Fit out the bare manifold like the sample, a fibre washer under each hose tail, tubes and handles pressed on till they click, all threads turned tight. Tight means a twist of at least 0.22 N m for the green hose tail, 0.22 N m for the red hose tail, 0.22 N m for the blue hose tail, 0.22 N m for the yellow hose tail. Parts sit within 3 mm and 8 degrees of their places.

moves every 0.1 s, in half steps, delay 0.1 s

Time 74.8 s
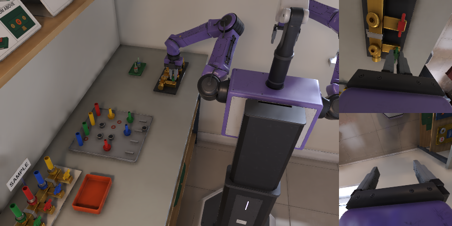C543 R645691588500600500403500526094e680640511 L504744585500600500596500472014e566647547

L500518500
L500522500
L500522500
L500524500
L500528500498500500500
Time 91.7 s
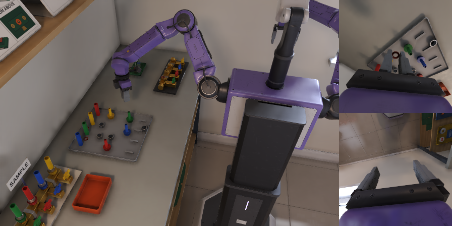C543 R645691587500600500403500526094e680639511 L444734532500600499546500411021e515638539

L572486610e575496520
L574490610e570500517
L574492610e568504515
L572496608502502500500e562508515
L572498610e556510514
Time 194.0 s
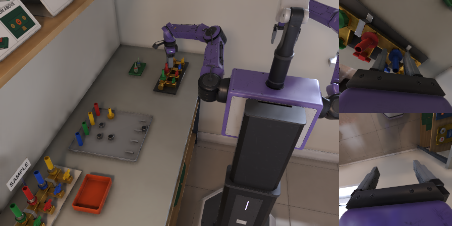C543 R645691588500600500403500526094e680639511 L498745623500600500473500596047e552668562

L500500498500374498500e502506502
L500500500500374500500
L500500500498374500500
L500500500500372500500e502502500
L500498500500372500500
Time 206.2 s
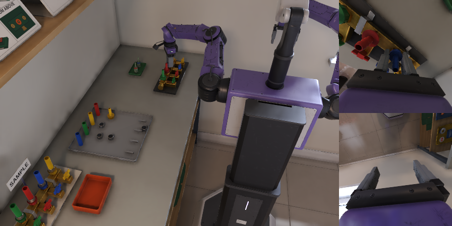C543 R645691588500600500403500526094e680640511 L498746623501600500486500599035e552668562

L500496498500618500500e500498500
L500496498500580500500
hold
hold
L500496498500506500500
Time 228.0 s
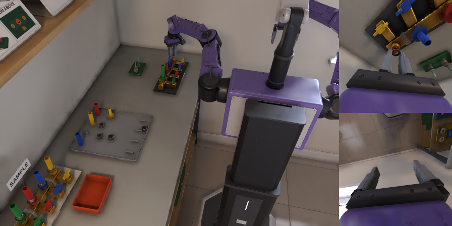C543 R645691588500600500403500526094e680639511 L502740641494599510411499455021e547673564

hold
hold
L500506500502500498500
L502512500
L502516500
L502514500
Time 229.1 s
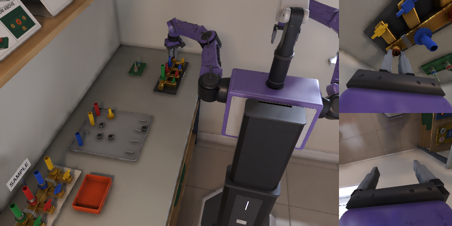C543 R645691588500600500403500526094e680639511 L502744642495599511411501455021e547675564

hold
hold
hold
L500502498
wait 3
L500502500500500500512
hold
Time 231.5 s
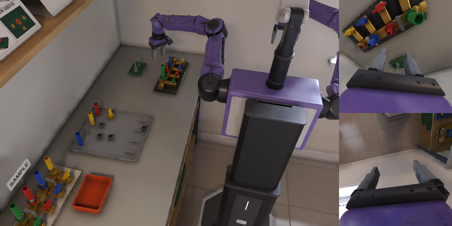C543 R645691588500600500403500526094e680640511 L480724609495600508418501442050e551657558

L427506394498486498500e473488499
L429508394498486498500e467490500
L429512394496486499500e460494502
L429514394496488499500e453498501
L429516394496488499500e447500500
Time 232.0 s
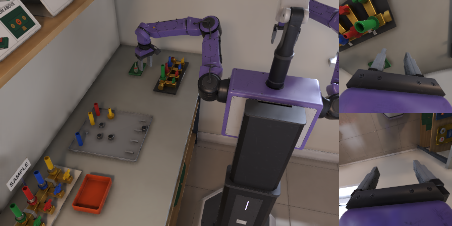C543 R645691588500600500403500526094e680639511 L463726583496600505425501433050e545654557

L429516396498486498500e441502499
L429518396498486498500e435504498
L429518396498486498500e430506495
L429520396498486498500e425510492
L431522397496486499500e422512488
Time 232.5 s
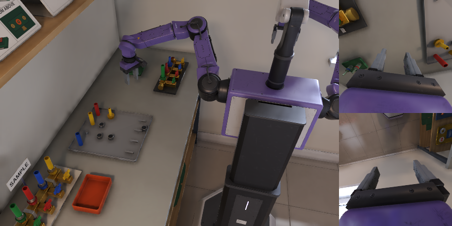C543 R645691588500600500403500526094e680639511 L446730559498600504433501426050e530654556

L431524397496486499500e418516485
L431526397498486498500e415518480
L432528401498488498500e414522474
L435528407498488498500e421524470
L446524421498490498500e434522472
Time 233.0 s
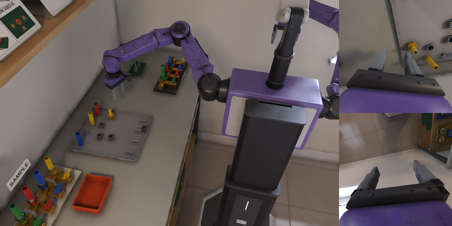C543 R645691588500600500403500526094e680639511 L430736535500600501442501419050e511658552

L457522437498492500500
L474524458
L485526474500496500500
L494518489500498500500
hold
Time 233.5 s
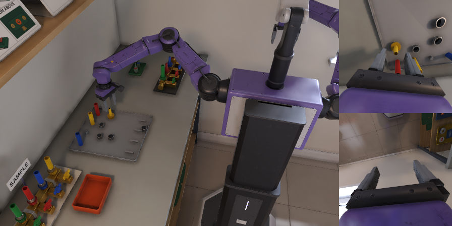C543 R645691588500600500403500526094e680639511 L422742523501600501446501416050e499662547

hold
hold
hold
hold
L500528502
L500554502498500502500
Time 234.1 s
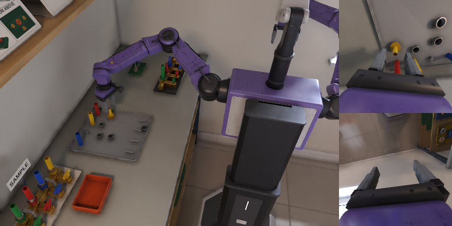C543 R645691588500600500403500526094e680639511 L422743523500600500446501416050e498662546

L500568500e491532506
L500562500e491530504
L500548500e490526502
L500532500e492516500
L502520500
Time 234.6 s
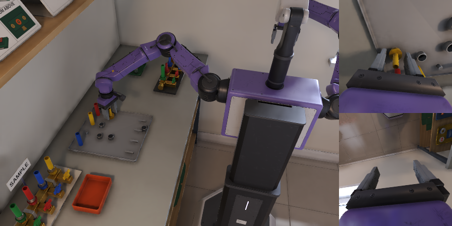C543 R645691588500600500403500526094e680640511 L422757523500600500446499416050e496668547

L502512500
hold
hold
hold
L500500500500500500460
L500500500500500500460
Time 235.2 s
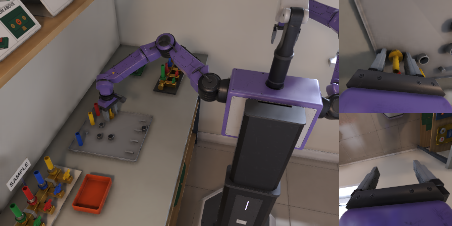C543 R645691588500600500403500526094e680639511 L422759523500600500446499416050e495670547

L500500500500500500462
hold
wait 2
L500476500
L503452504
L513426516500498500500
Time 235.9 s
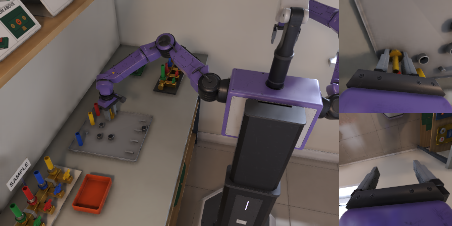C543 R645691588500600500403500526094e680639511 L422758523500600500446499416035e496669547

L527416534500496500500
L542414557500492500500e562460525
L553422575500490498500e575462528
L562436590500488498500e583466527
L568446597502488498500e584470523
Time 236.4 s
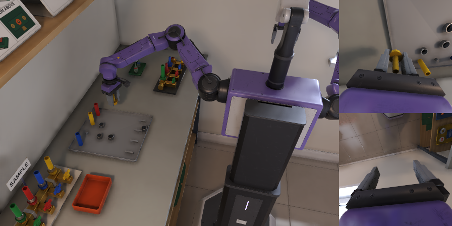C543 R645691587500600500403500526094e680639511 L429740533499600500450499413035e507660551

L572456600502488498500e585476520
L573462604500488498500e582480515
L573468606500486500500e578484512
L573474606500486500500e573488508
L575476606502488500500e566492506
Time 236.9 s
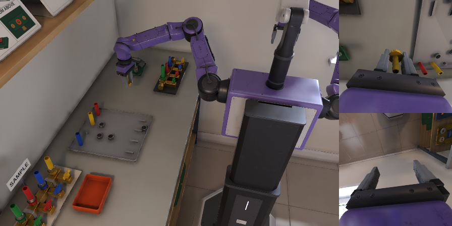C543 R645691587500600500403500526094e680640511 L445729556499600500459499409035e527654556

L575480606502488498500e560496503
L575484606502486498500e553498502
L573486606500486498500e547502501
L573488606500486500500e541504500
L575490606502488500500e535506501
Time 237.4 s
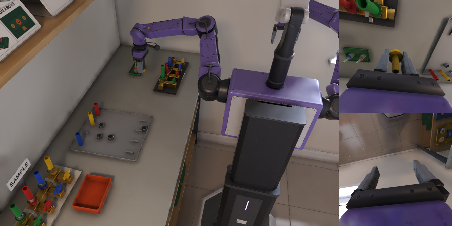C543 R645691588500600500403500526094e680639511 L463724581500600500470500405035e541654557

L576494608502486500500e527508503
L575498606502486500500e520514506
L573500606502486500500e512518508
L573502606502486500500e504522509
L576508608502486498500e494526513
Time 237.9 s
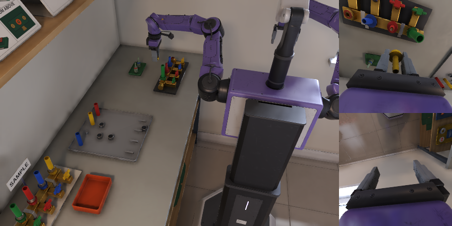C543 R645691587500600500403500526094e680639511 L480723607500600500480500402035e548656558

L573512606502486498500e485532515
L571518603502488500500e477538519
L565524595502488500500e469548520
L554532579502490500500
L540538560502492500500
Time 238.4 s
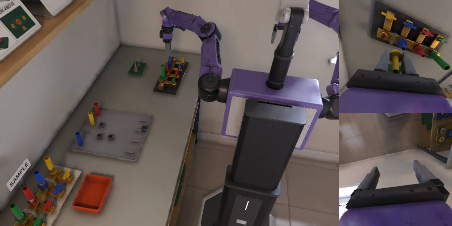C543 R645691588500600500403500526094e680639511 L498726631500600500491500400035e544665562

L521540535
L509538517
L501530506
L500520500
hold
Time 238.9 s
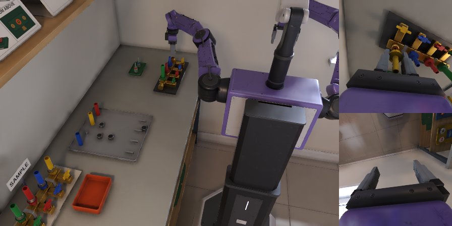C543 R645691588500600500403500526094e680639511 L503735640500600500494500400035e540673564

hold
hold
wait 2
L500512500498500500500
L500524500
L500530500
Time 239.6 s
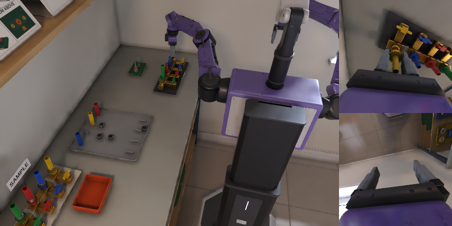C543 R645691588500600500403500526094e680640511 L503737640500600500494500400035e540674564

L500526502
L500522500
L500518500
L500516500
L500514500
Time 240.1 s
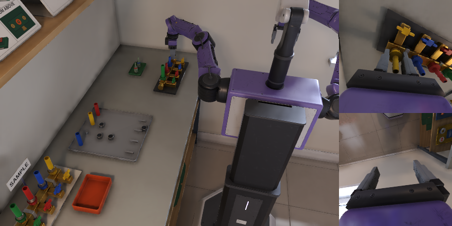C543 R645691588500600500403500526094e680640511 L503743640500600500494500400035e539677565

L500512500
L500510500
hold
hold
hold
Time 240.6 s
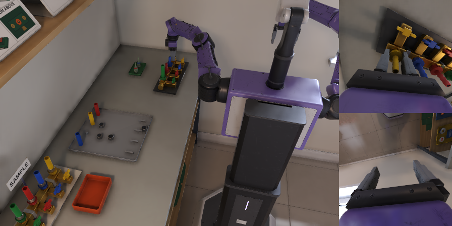C543 R645691587500600500403500526094e680639511 L503745640500600500494500400035e539678565

L500504500500542500500
L500504500500586500500e504506501
L500504500500616500500
L500504500500622500500
L500504500500622500500
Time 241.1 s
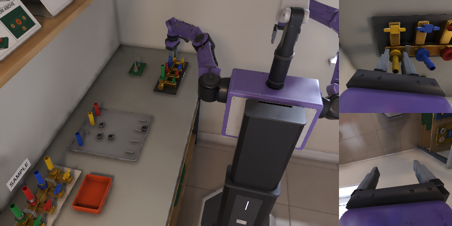C543 R645691587500600500403500526094e680639511 L503745640500600500444500417035e539679565

L500502500500622498500e498504500
L500502500500622498500
L500502500500622500500
L500502500500622500500
L500502500500622498500e500504500
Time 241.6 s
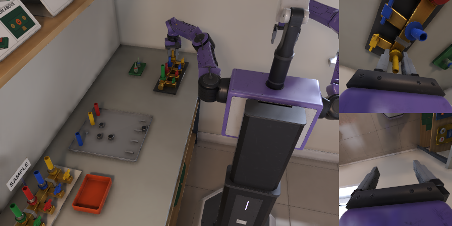C543 R645691587500600500403500526094e680640511 L503745640500600500400500501035e539678565

L500502500500622498500
L500502500500622498500
L500502500500622500500
L500502500500620500500
L500502500498620500500e498504500
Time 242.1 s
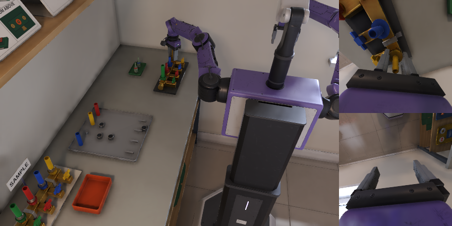C543 R645691587500600500403500526094e680639511 L503745640500600500446500584035e539678565

L500502500498620500500
L500502500498622500500
L500502500498622500500e500502500
L500502500498622500500
L500502498498622500500
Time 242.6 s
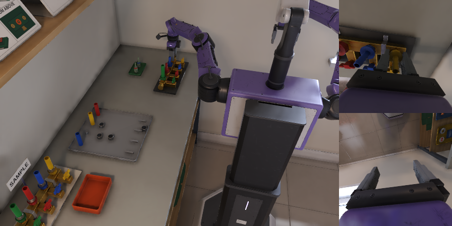C543 R645691587500600500403500526094e679640511 L503745640500600500540500592035e539678565

L500502498498622500500e498504502
L500502498498614500500
L500502498498576500500
L500500500498536500500
hold
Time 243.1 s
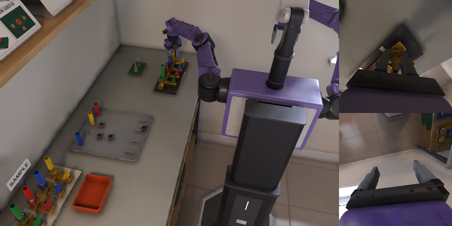C543 R645691587500600500403500526094e680639511 L503745640500600500594500533035e539678565

hold
hold
L500500500500498500512
L500498498500492500500
L500498498498454502500
L500498500498412502500
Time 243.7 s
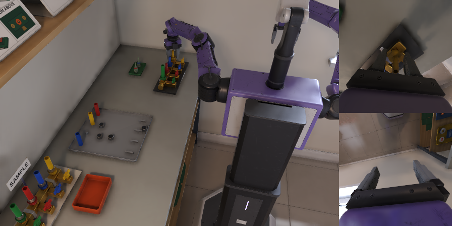C543 R645691588500600500403500526094e680639511 L503745640501600500594499533047e539678565

L500498500500382500500e502504500
L500500500500374500500
L500500498500374500500
L500500500500374500500
L500498500500374500500
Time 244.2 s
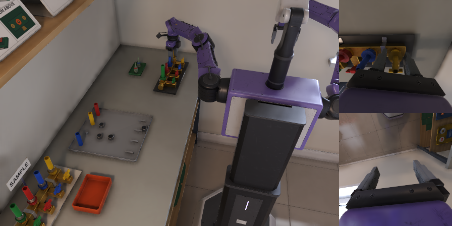C543 R645691588500600500403500526094e679640511 L503745640500600500536500593047e539678565

L502498500500374500500e503504504
L500498500498374502500
L500500500498374500500
L500502500500374500500
L500500498500374500500e504502499
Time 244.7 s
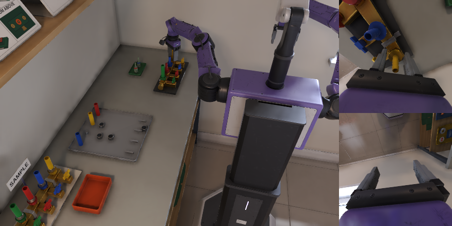C543 R645691588500600500403500526094e680639511 L503745640500600499439501579047e539678565

L502500498500374500500
L500500500500374500500
L500498502500374500500
L500498500500374500500
L500500498500374500500e503504504
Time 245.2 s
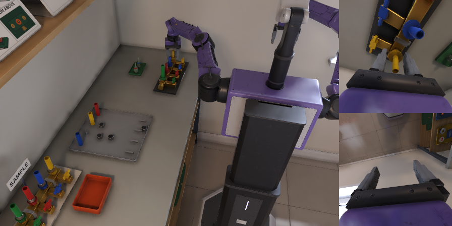C543 R645691588500600500403500526094e680640511 L503745640500600500401500489047e539678565

L500500498500374500500
L500500500498374500500
L500500502500374500500
L500500500500374502500
L500500500500374502500e506504501
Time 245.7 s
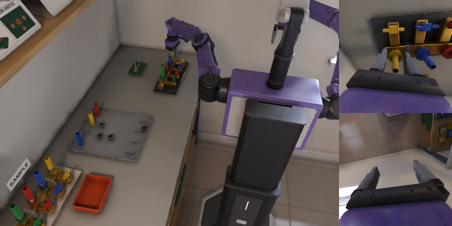C543 R645691588500600500403500526094e680639511 L503745640500600499458500409047e539678565

L502498500500374500500
L502500500500382500500
L500500500500418500500
hold
hold
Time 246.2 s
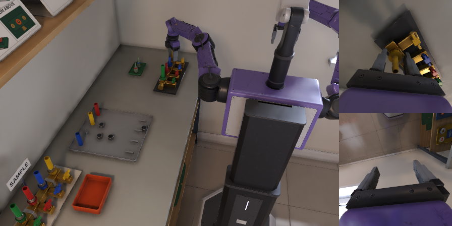C543 R645691588500600500403500526094e680639511 L503745640500600499548499412047e539678565

L500498500500500500460
L500498500500500500460
L500498500500500500490
L500498500500500500490
L500498500500508500490
L500498500500546500500
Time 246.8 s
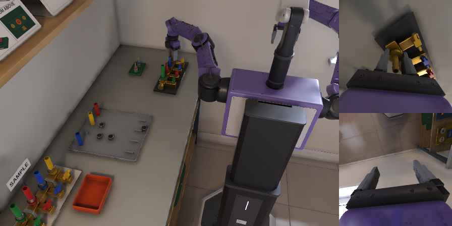C543 R645691588500600500403500526094e680639511 L503745640500600499552499415035e539678565

L500498500500590500500e504502499
L500498500500616500500
L500498500500624500500
L500498500500626498500
L500498500500626498500e502504498
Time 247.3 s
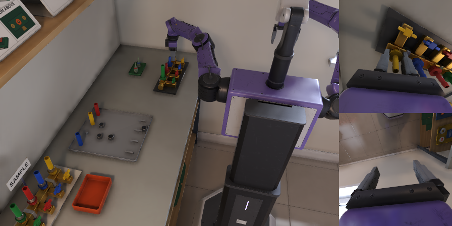C543 R645691588500600500403500526094e680639511 L503745640500600499488499401035e539678565

L500498498500626498500
L500498498500626500500
L500498498500626500500
L500498498500626498500
L500498498500628498500e496502501
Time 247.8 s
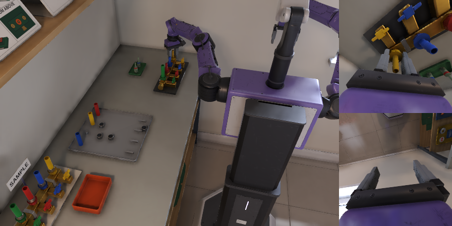C543 R645691588500600500403500526094e680639511 L503745640500600500409500459035e540678565

L500498498500628498500
L500498498500626498500
L500498498500626498500
L500498498500626498500e498502500
L500498498498626498500
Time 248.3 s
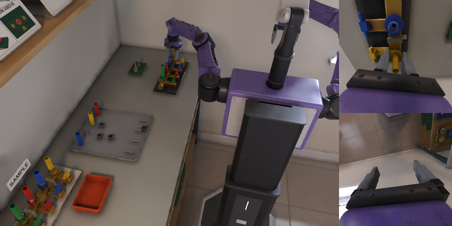C543 R645691588500600500403500526094e680640511 L503745640500600500418500557035e540678565

L500498498498626498500
L500498498498626500500
L500496498498626500500e500502502
L500496498498626500500
L500496498498626500500
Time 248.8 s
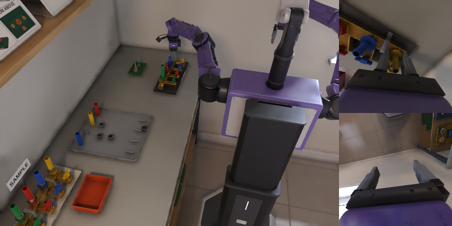C543 R645691588500600500403500526094e679640511 L503746640500600500506500600035e540678565

L498496498498628500500
L498496498498628500500e494504501
L498496500500618500500
L500496500500580500500
L500496500
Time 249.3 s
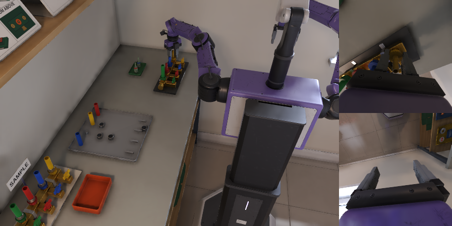C543 R645691588500600500403500526094e680639511 L503746640501600500588500547035e539678565

L500496500500510500500
hold
hold
L500496500500498500512
hold
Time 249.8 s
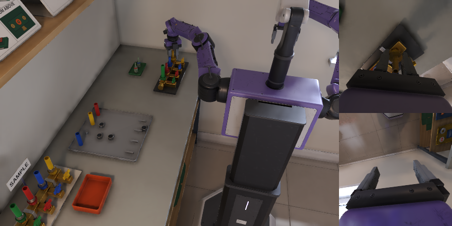C543 R645691588500600500403500526094e680639511 L503746640500600500595500531035e539678565

hold
hold
L500500500500492500500
L500500500500454500500
L500500500500412502500
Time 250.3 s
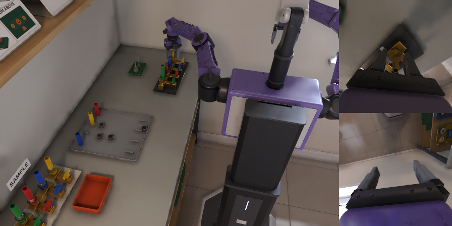C543 R645691588500600500403500526094e680639511 L503745640500600500593500536047e539678565

L500500500500384502500e504504501
L500500498500376500500
L500500498500374500500
L500500500500374500500
L502498500500374500500e500502502
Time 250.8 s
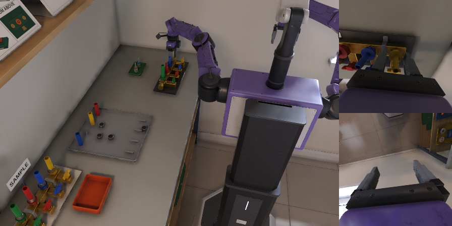C543 R645691588500600500403500526094e680640511 L503745640500600500527500596047e539678565

L500498500500374500500
L500500500498374500500
L500500500500374500500
L500500500500374500500e504506501
L500498498500374500500
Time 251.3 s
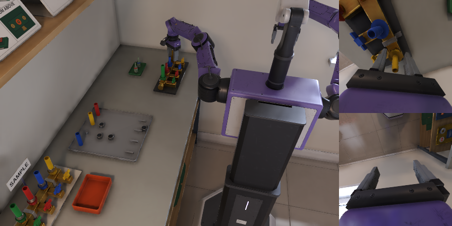C543 R645691588500600500403500526094e679640511 L503745640500600500431500573047e539678565

L502500500500374500500
L502500500500372500500
L500500500500372500500
L498498498500374500500e498502502
L500500500500374500500
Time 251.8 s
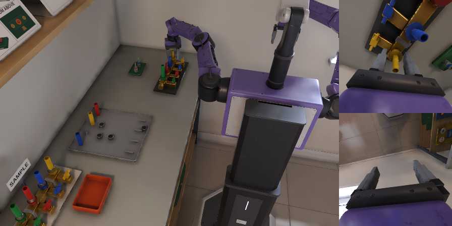C543 R645691588500600500403500526094e680639511 L503745640500600500402500478047e539678565

L502500500500374500500
L500500500500374500500
L500498498500374500500e500502502
L500500500500374500500
L502500500500374500500
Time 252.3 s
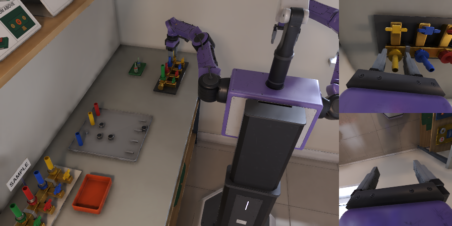C543 R645691588500600500403500526094e680640511 L503745640500600500468500405047e539678565

L500500500500374500500
L500498500500382500500e500502502
L500498500500420500500
L500500500500462500500
hold
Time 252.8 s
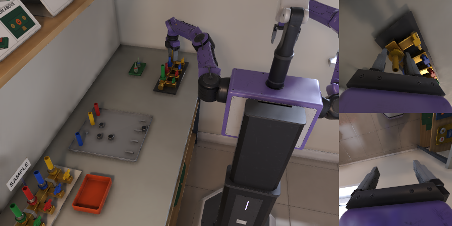C543 R645691588500600500403500526094e680639511 L503745640500600500551500414047e539678565

L500500500500500500460
L500498500500500500460
L500498500500500500460
hold
L500498500500508500500
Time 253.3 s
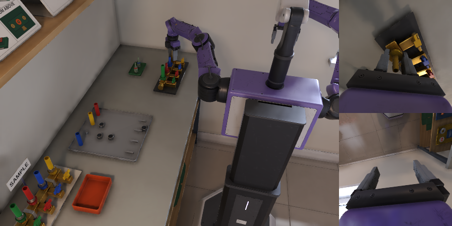C543 R645691588500600500403500526094e680639511 L503745640500600500552499415035e539679565

L500498500500546500500
L500498500500590500500
L500498500500618500500e500500500
L500498500500624500500
L500498500500626500500
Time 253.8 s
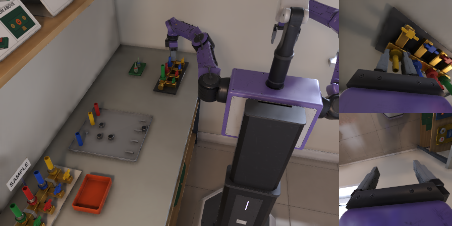C543 R645691588500600500403500526094e680639511 L503745640500600500498500400035e539678565

L500498500500626500500e502502500
L500498498500626500500
L500498498500626500500
L500498498500626498500
L500498498500626498500e498502500
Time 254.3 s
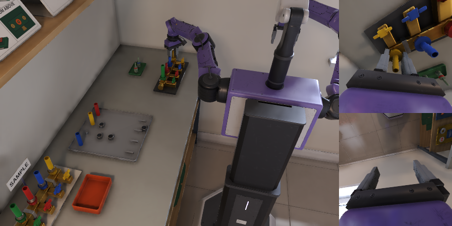C543 R645691588500600500403500526094e679640511 L503745640500600500414500450035e540678565

L500498498500626498500
L500498498500626498500
L500498498500626498500
L500498498500628498500e498502500
L500498498500628498500
